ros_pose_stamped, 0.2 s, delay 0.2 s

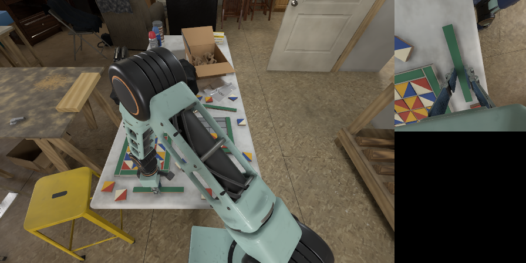R 292 346 29, 0 0 -100, -100 -9 0, 24. Base. Camera -3 142 800, 64 6 -77, 9 -100 0
pose: {position: {x: 0.2918, y: 0.3465, z: 0.0285}, orientation: {x: 0.739, y: -0.674, z: 0.002, w: 0.001}}
gripper: {position: 0.0236}
base: {forward: 0.0000, left: 0.0000, turn_left: 0.000}

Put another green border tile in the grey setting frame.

pose: {position: {x: 0.3249, y: 0.3365, z: 0.0709}, orientation: {x: 0.682, y: -0.731, z: 0.003, w: 0.000}}
gripper: {position: 0.0188}
base: {forward: -0.0001, left: 0.0000, turn_left: 0.000}
